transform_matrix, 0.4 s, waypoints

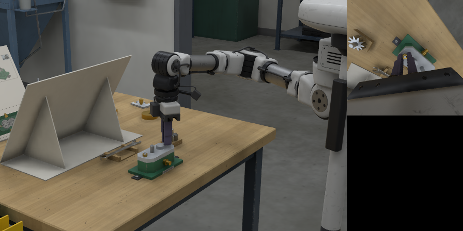R 586 303 72, 0 0 -100, -92 40 0, 12. Base. Camera -591 1314 683, 71 -62 -33, -66 -75 0
matrix: -0.397 -0.918 -0.002 0.586 -0.918 0.397 0.000 0.303 0.001 0.002 -1.000 0.072; gripper: 0.012
base: 0.000 0.000 0.000

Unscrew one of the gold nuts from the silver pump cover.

matrix: -0.397 -0.918 -0.002 0.586 -0.918 0.397 0.000 0.303 0.001 0.002 -1.000 0.074; gripper: 0.027
